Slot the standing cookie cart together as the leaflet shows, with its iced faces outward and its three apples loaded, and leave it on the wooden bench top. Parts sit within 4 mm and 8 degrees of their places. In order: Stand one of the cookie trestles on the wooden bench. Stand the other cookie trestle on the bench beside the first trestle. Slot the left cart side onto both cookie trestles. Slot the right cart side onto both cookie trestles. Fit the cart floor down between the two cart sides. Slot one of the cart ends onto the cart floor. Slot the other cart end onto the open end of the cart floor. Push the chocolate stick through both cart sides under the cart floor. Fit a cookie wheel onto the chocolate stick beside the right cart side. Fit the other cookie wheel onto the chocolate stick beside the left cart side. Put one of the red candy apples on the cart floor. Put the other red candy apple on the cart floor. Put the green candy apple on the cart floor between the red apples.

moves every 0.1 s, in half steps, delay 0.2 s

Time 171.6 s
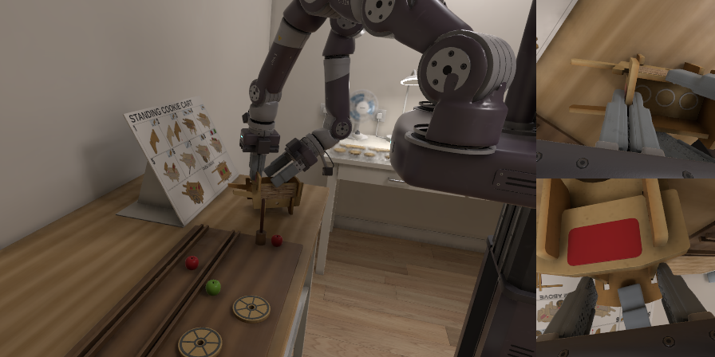C520 R506591487425563480527501404066e549485499 L496591485495599510596502527006e526478445

R502502497
R502498497
R501494498
R501492498
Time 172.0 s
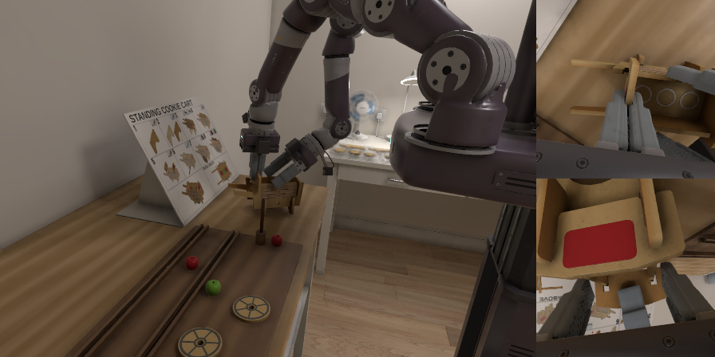C520 R506591487426564480527500404074e549485499 L496591485495599510596502527006e526478445

R501486498
R502480497
R501476498
R501480498
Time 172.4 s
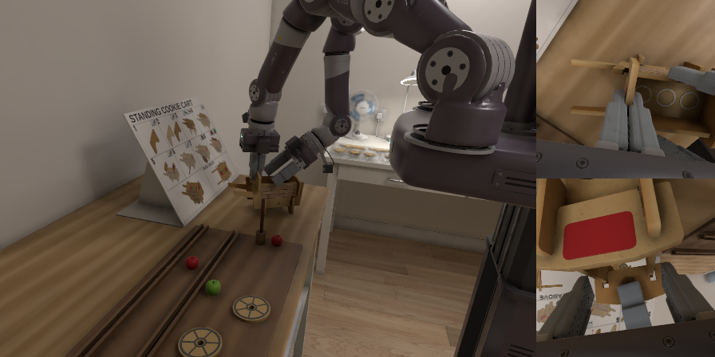C520 R506588487426564479527500404074e550482498 L496590485495599510596502527006e526478445

R501488498
hold
R501498498
hold
